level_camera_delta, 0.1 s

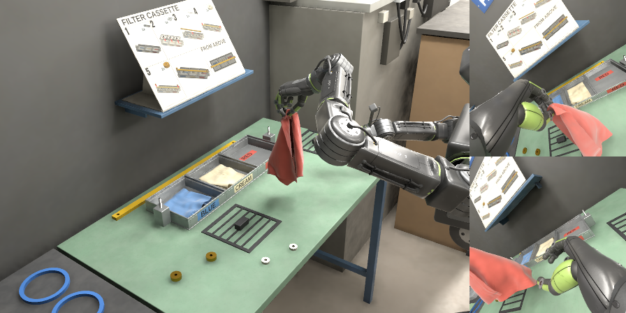R 271 759 1450, -76 21 -61, -62 0 78, 36, tips 15 21 125, 24 73 126, 6 72 126, -10 40 66, -22 39 60. L 132 569 1298, -22 97 13, 83 25 -50, 0, tips 16 -43 122, 24 -57 124, 5 -56 124, -10 -43 56, -22 -42 51. Base. Camera 915, -2 48 88, 100 5 0

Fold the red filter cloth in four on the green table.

R500500500500500500499t500499500m500500500r500500500l500500500 L500500500t502479490i498511496m500511495r500500500l500500500 B500500500
